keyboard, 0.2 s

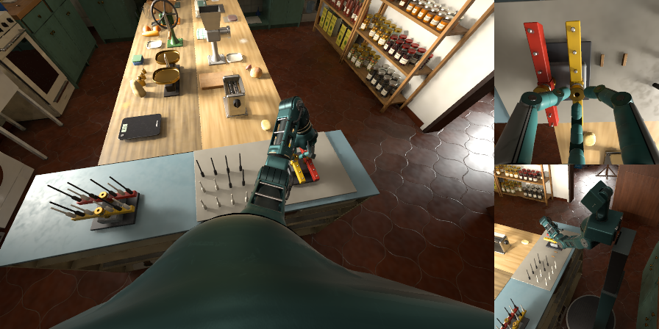R 211 642 453, 0 100 1, -93 0 36, 25, tips 0 -21 153, 19 11 152, -17 10 152. Base. Camera 774, 0 85 53, 100 0 0

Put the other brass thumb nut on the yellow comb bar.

> d1 r10 z6 thumb 0 -4 0 index 3 2 0 middle -4 2 0
